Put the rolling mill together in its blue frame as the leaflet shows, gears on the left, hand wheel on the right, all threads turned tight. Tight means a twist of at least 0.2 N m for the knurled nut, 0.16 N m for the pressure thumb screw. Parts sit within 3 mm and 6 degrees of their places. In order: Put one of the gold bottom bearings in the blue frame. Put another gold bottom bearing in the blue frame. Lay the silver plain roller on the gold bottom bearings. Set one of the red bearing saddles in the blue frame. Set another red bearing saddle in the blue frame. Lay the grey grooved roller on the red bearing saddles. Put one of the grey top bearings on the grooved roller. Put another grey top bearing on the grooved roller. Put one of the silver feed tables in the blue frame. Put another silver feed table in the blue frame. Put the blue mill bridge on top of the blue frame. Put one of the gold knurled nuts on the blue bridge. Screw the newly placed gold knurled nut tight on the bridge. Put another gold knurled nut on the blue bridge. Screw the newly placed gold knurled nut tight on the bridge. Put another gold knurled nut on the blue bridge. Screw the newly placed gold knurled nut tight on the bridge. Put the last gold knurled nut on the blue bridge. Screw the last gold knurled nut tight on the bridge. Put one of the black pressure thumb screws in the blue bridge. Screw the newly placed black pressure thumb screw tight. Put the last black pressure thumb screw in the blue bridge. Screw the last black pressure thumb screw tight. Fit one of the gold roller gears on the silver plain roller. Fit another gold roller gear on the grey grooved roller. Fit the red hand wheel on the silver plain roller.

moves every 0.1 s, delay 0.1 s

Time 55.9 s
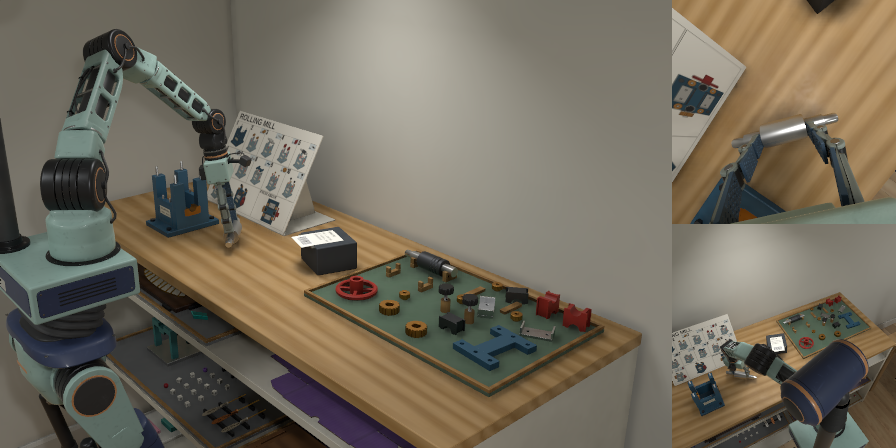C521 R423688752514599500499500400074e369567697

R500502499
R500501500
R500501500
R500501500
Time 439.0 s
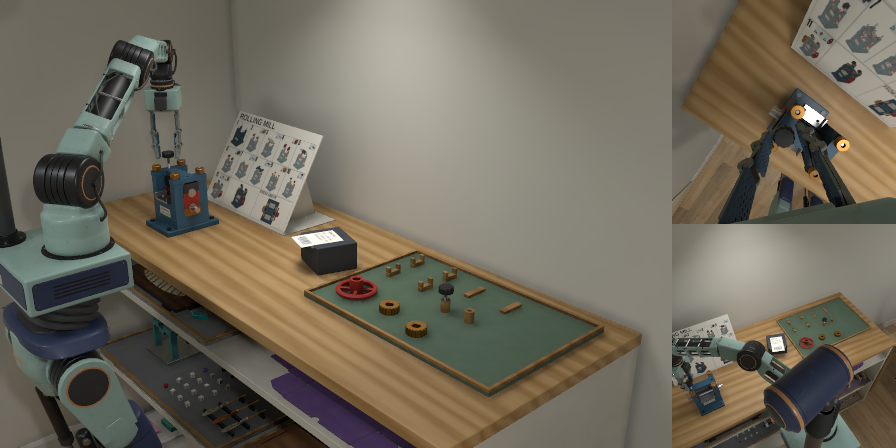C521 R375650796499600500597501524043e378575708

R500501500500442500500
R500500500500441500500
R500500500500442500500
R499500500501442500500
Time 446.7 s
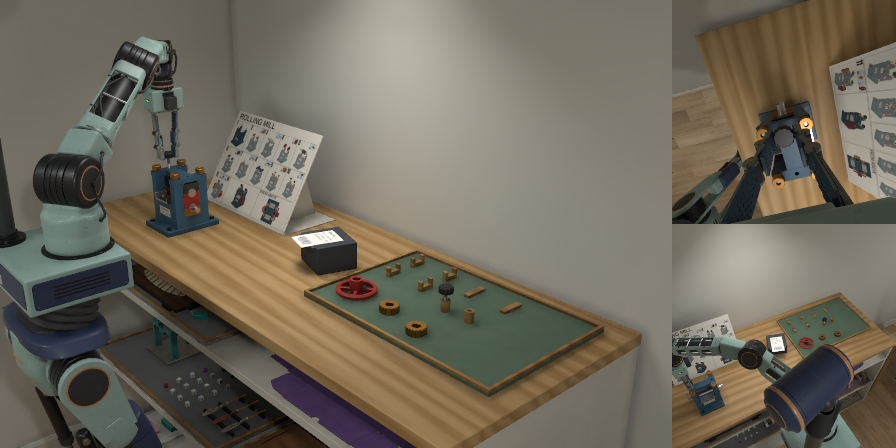C521 R375650796500600500583500556032e380576708

R500500500500555500500
R500500500500555500500
R500500500500554500500
R500500500500555500500
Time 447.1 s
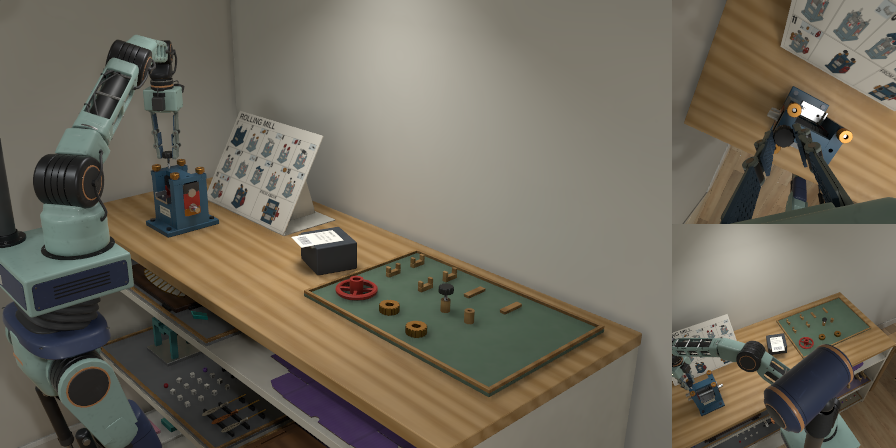C521 R375650796499600501594501466032e376574708

R500500500499555500500e496501501
R500500500499554500500
R500500500500554500500
R500500500500555499500
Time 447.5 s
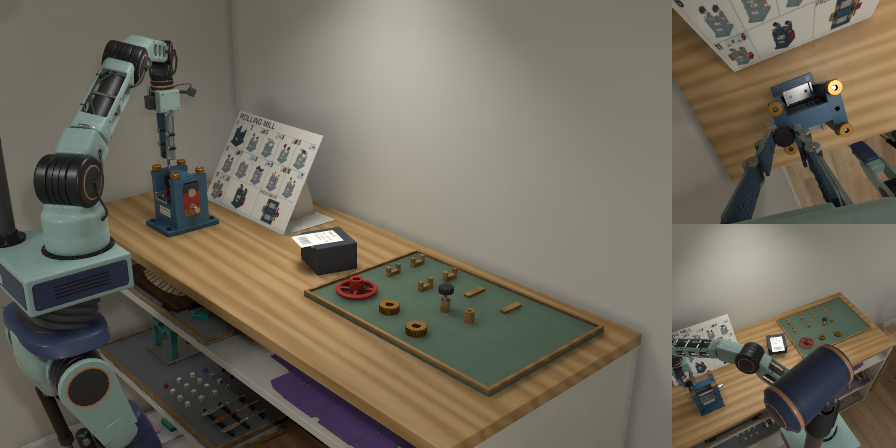C521 R375650796499600500548501412032e374574709

R501500500500554499500
R501500500500554500500
R501500500499555500500
R500500500499554499500
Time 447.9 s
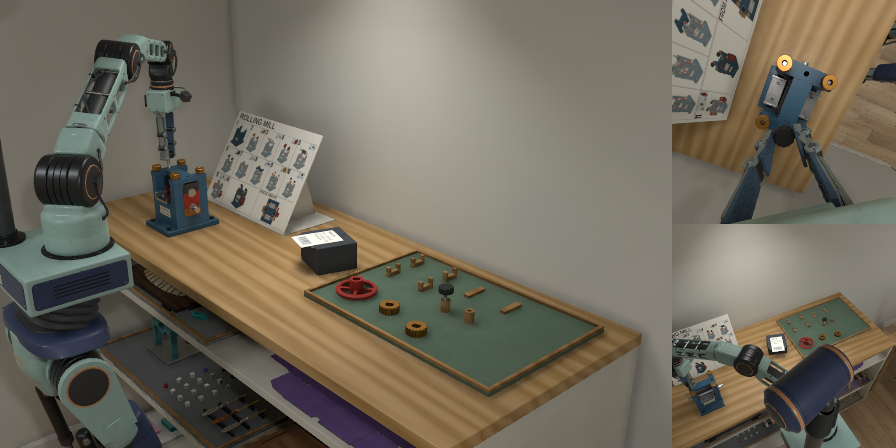C521 R375650796499600500458500409032e369573709

R500500500499554499500
R501500500500551500510
R501500499500532500508
hold
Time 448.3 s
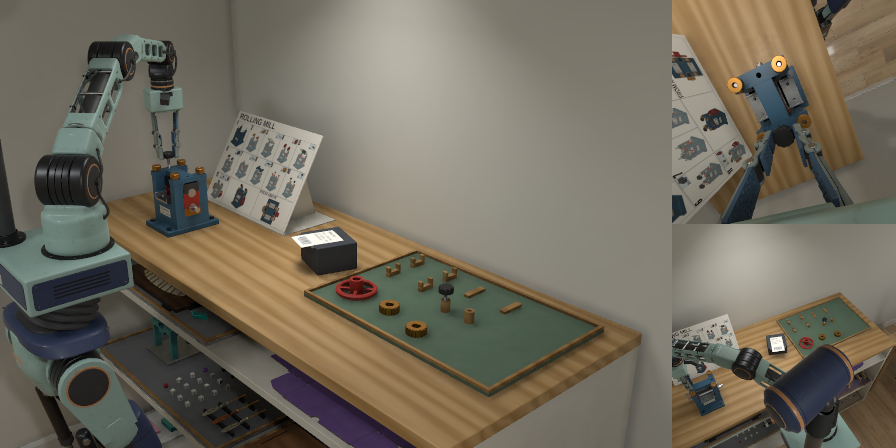C521 R375650796499600500410499457039e366573709

R499501500500501500500
R499500500500496500500
R500500500500477500500
R501500500500456500500
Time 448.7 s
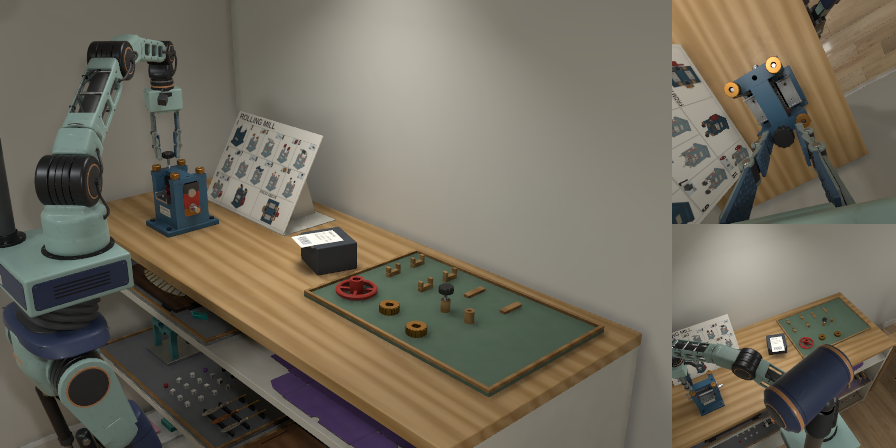C521 R375650796499600500412499452041e366572709

R500500500500447500500
R499500500500445500500
R500500500500445500500
R500500500500445500500
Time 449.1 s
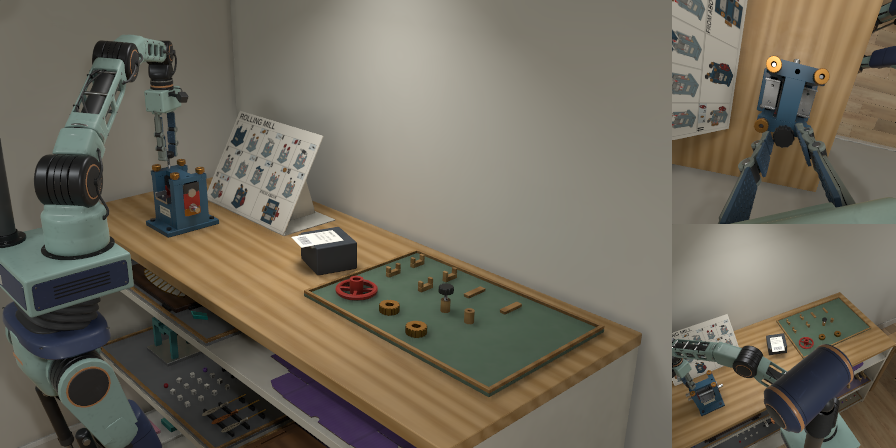C521 R375650796500600500483500401041e370573709

R500500500500445500500
R500501500500446501500
R500501500500446501500e512502499
R500500500501445500500
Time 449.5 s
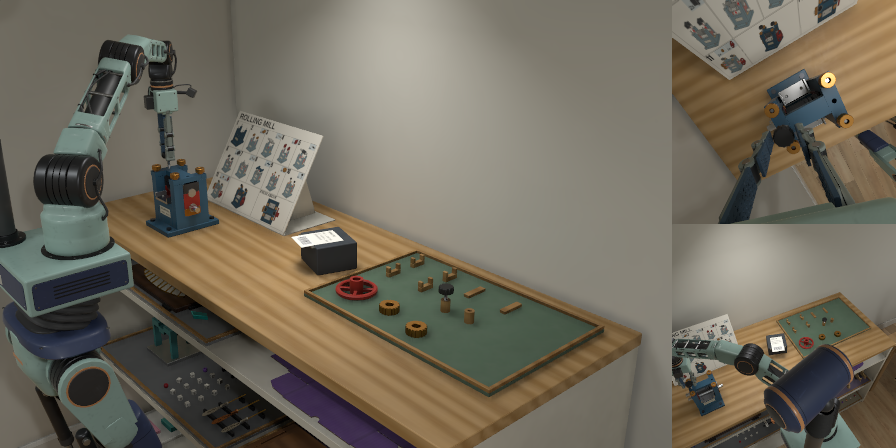C521 R375650796499600500553500415041e372573709

R500500500501445500500
R500500500500446500500
R500500500499446500500
R500500501500446500500
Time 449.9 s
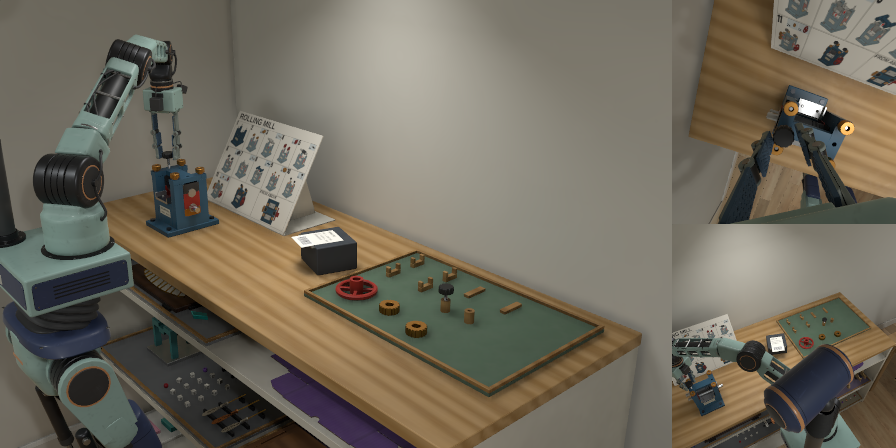C521 R375650796500600500600500493041e377574708

R500500500500446500500
R500500499500446500500
R500500500500446500500
R500500500500446500500
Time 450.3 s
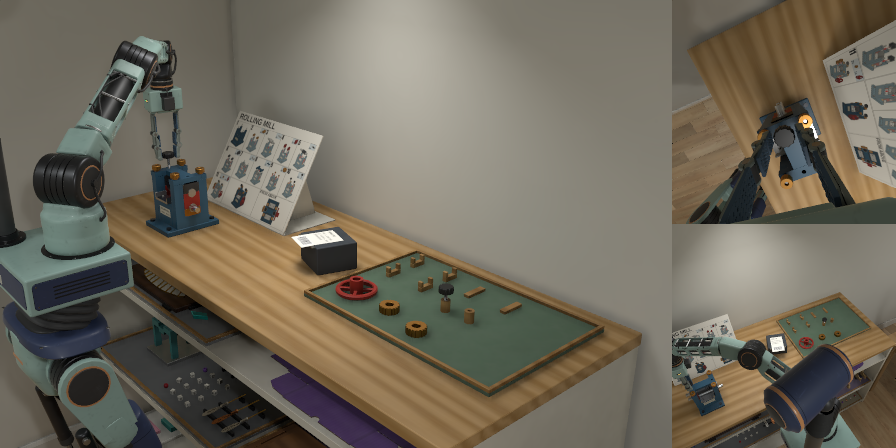C521 R375650796500600500579500561041e379575708

R500500501500445501500
R500500500500446500500
R500500500500446500500e508506500
R499500500500449500485
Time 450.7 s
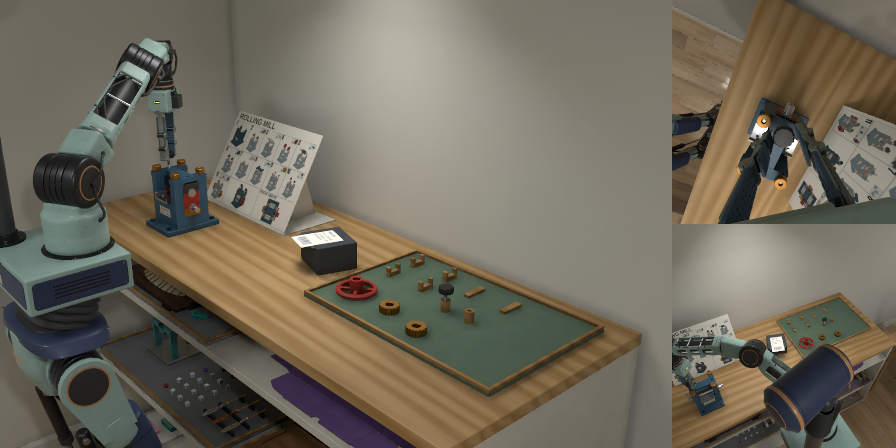C521 R375650796500600500508500600041e382577709

R501501500500469500500
R500500500500489500500
hold
hold
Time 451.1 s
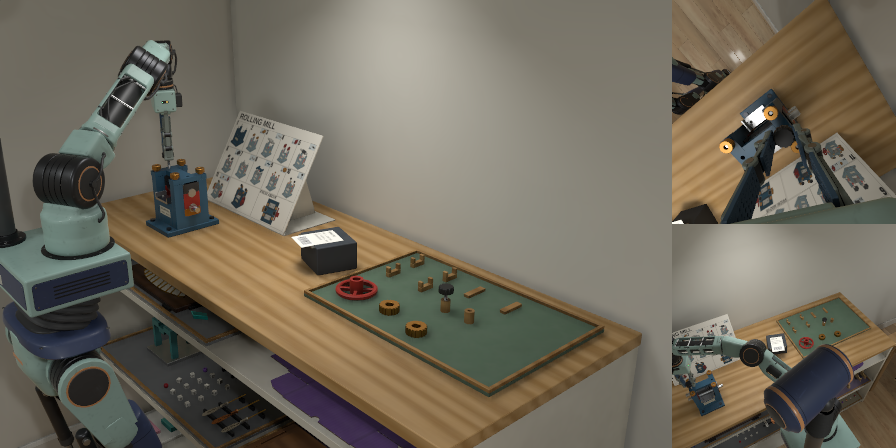C521 R375650796500600500470500595032e384579709

R499500500500501500493
hold
hold
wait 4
R499500500500523500500
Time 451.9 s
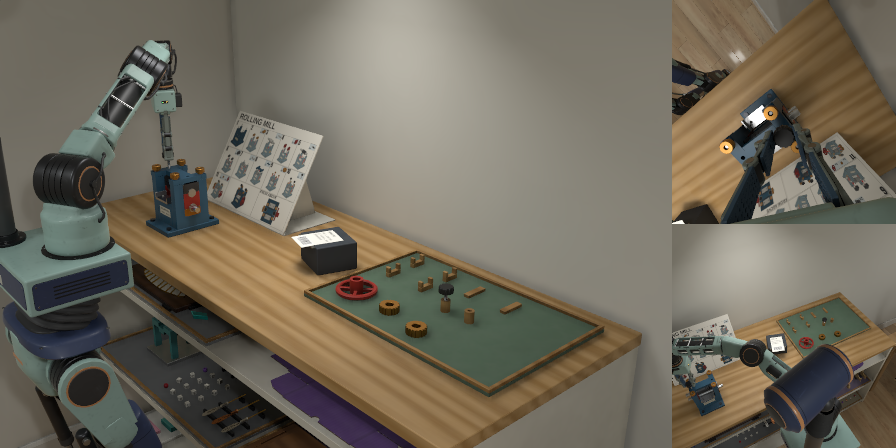C521 R375650796500600500470500596032e384579709

R499500500500546500500
R499500500500554500500
R499500500500554500500
R499500500500555500500
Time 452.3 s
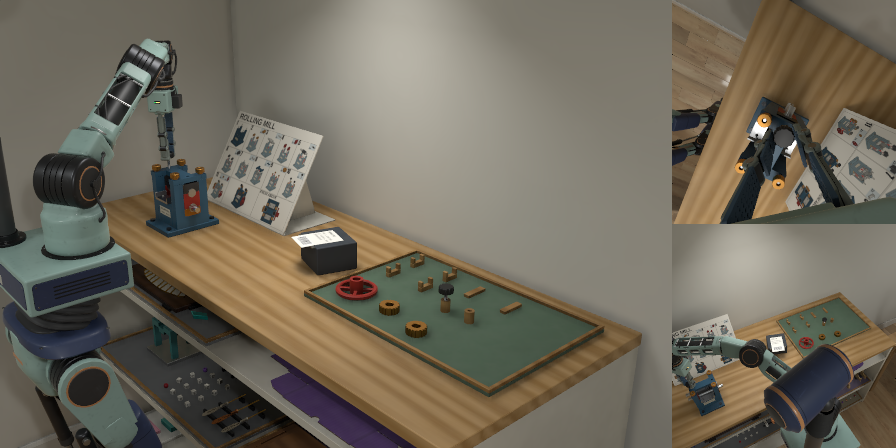C521 R375650796500600500535500594032e381577709

R499500500500555500500
R499500500500555500500
R499500500500555500500
R499500500499554500500e495500501
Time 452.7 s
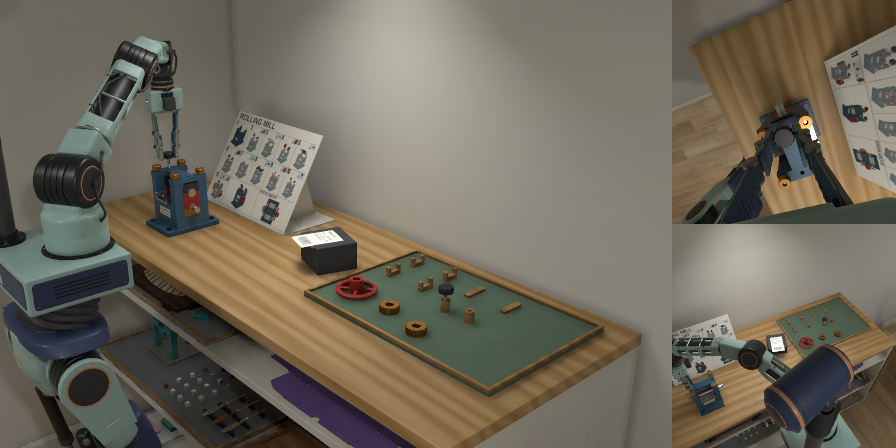C521 R375650796499600501593500537032e378574708

R499500500499554500500
R499500500500554500500
R499500500500555500500
R499500500500555500500
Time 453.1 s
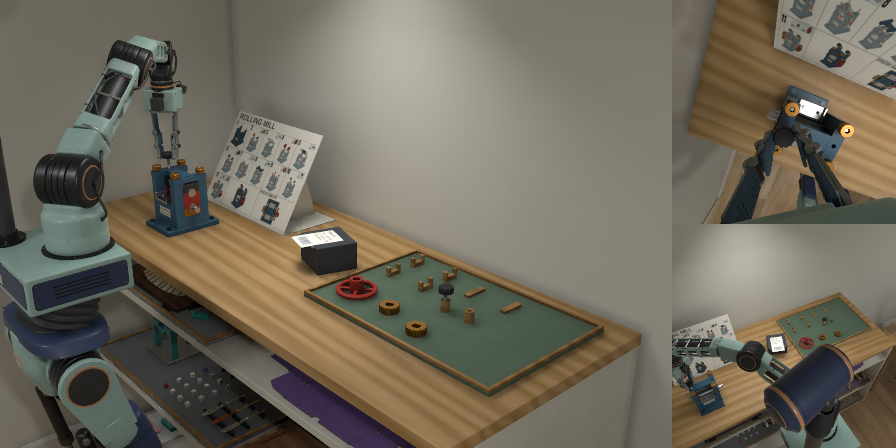C521 R375650796499600500590501456032e375574708

R499500500500554500500
R500500500499554500500
R500500500499554500500
R500500500500554499500
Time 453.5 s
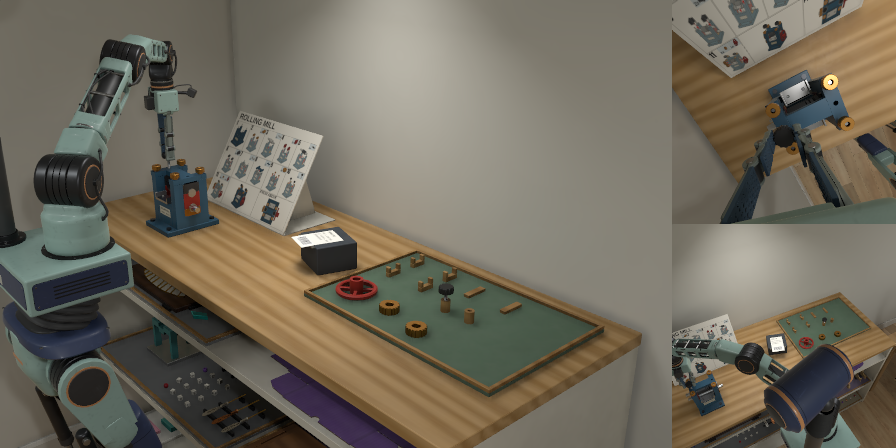C521 R375650796499600500529500404032e372573709

R500500500500555499500
R500500500499555500500
R500500500499555500500
R500500500500554499500
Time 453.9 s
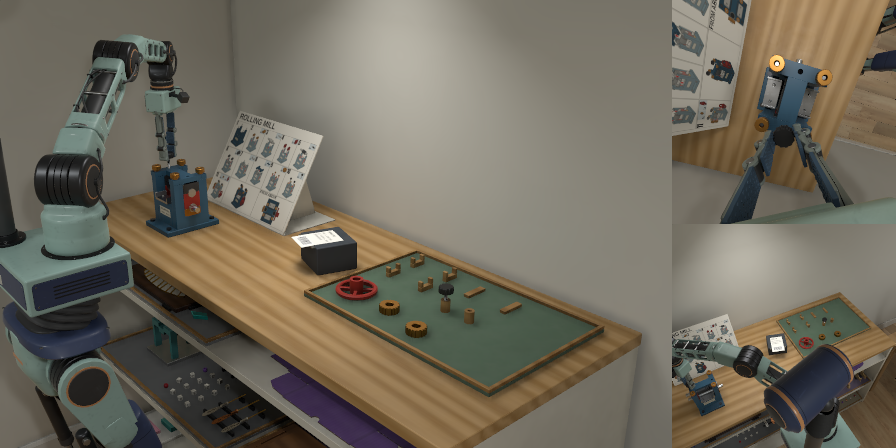C521 R375650796499600500448500414032e368573709

R500500499500551500510
R500500500500531500509
R500500500499511500500
hold
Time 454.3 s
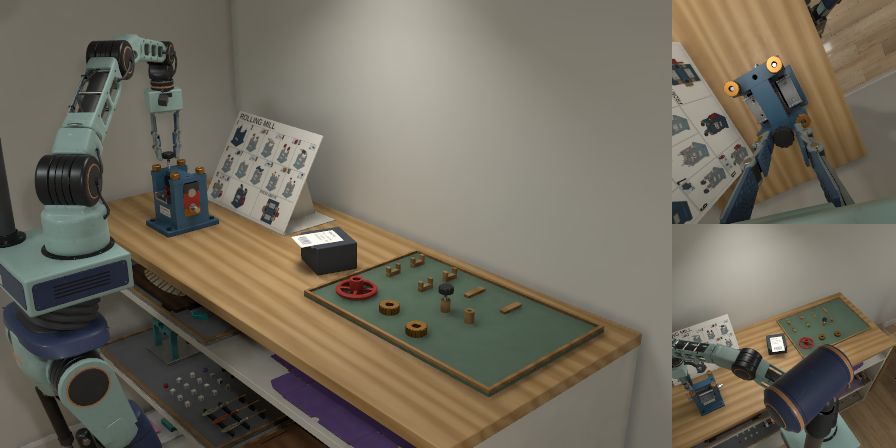C521 R375650796499600501410499457041e366572709

R500500500500496499500e504499499
R500500499500476499500e506498498
R501500499500456500500
R500501500500447501500
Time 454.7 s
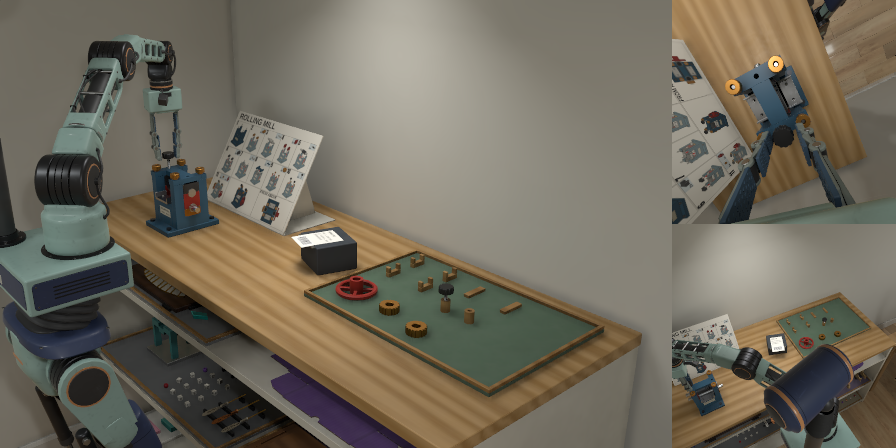C521 R375650796500600500422500437041e368572709

R500500501500446501500
R500500500500446500500
R500500500500445500500
R500500500500445500500
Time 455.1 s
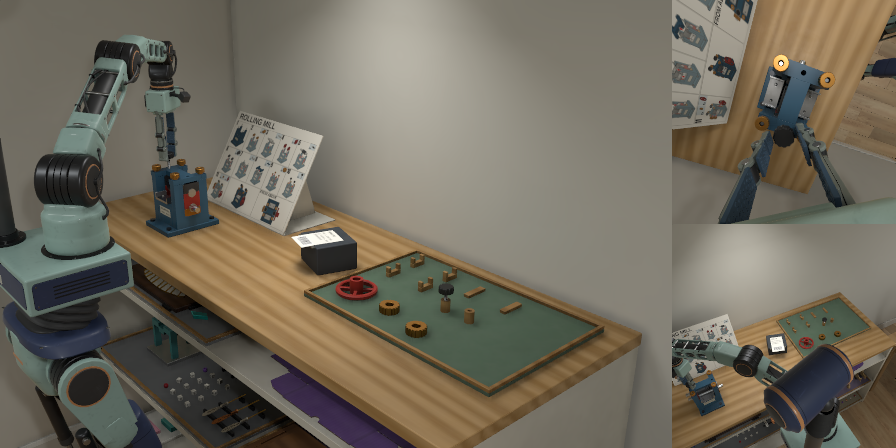C521 R375651796500600500483500402041e370573709

R500500500500445501500
R500501500500445501500
R500500500501445500500
R500500500501445500500
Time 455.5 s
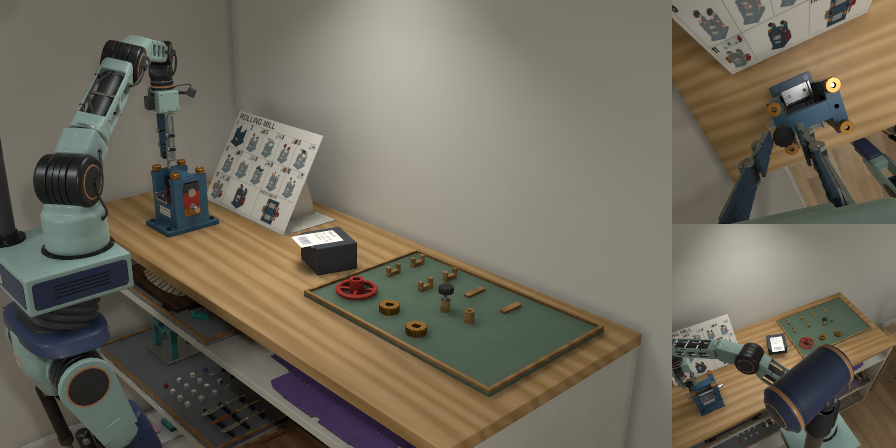C521 R375651796499600500570501428041e375573708

R500499500500446500500
R500500500500446500500
R499500500500446500500
R500500500500446500500
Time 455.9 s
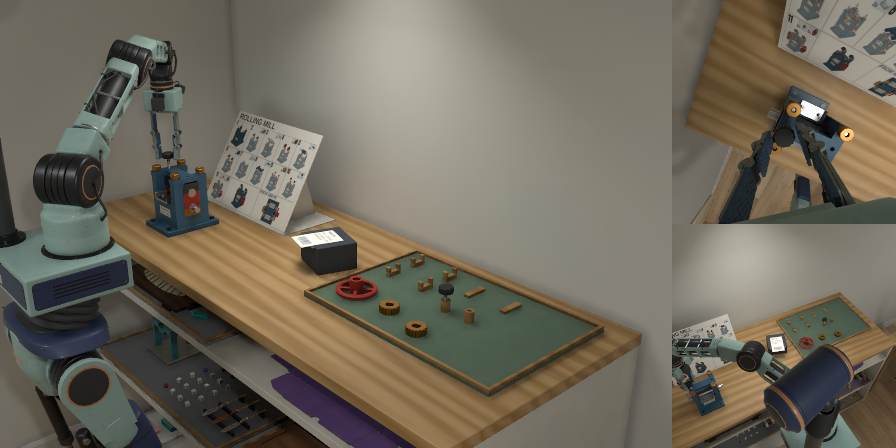C521 R375650796499600500600501503041e378574708

R500500501500446500500
R500500500500446500500e510506501
R500500499500445500500
R500501500500446500500
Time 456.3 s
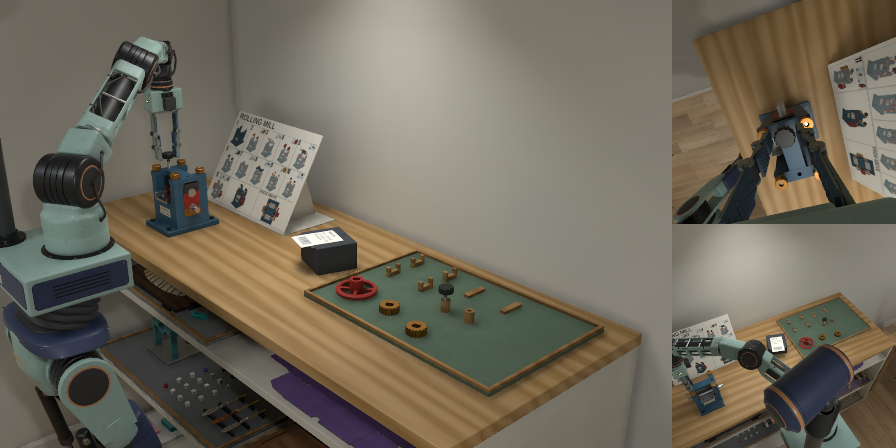C521 R375650796500600500565500576041e381576708

R500500500500446500500
R499500500500446500500
R500500500500449500483
R500500500500468500500
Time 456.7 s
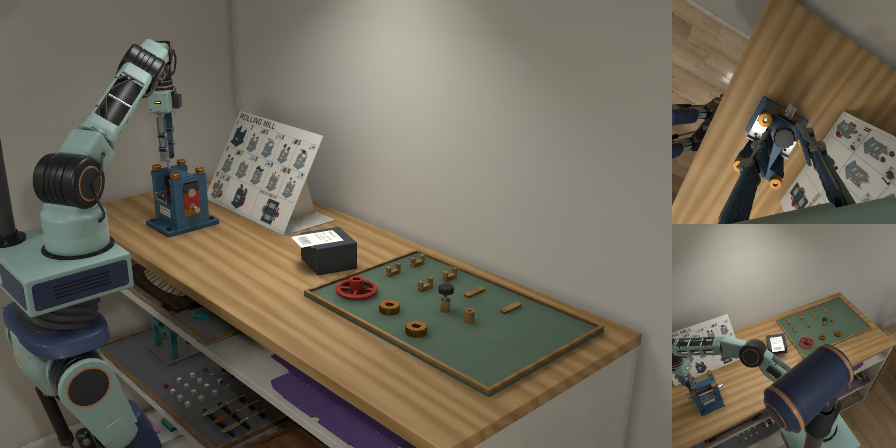C521 R375650796500600500488500599041e384578709

hold
R500500500
hold
R500500500500500500492
